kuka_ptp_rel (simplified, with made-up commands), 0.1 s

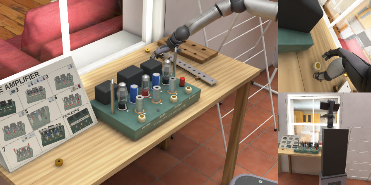R joints 94 20 48 63 82 26 -130, 658 -89 44, 0 0 -100, 99 17 0, 54, tips 12 6 104, 20 73 105, 5 72 105, -8 34 55. Torso joints 816. Base. Camera 37 1685 1080, 32 -78 -54, -92 -39 2

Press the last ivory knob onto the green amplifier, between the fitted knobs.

PTP_REL {A1 -0.78, A2 -0.35, A3 0.13, A4 -1.09, A5 0.39, A6 -0.30, A7 -0.67}
GRIP(43.7)
SET_thumb({thumb_x 0.0, thumb_y 1.0, thumb_z 0.0})
SET_index({index_x 0.0, index_y -1.0, index_z 0.0})
SET_middle({middle_x 0.0, middle_y -1.0, middle_z 0.0})
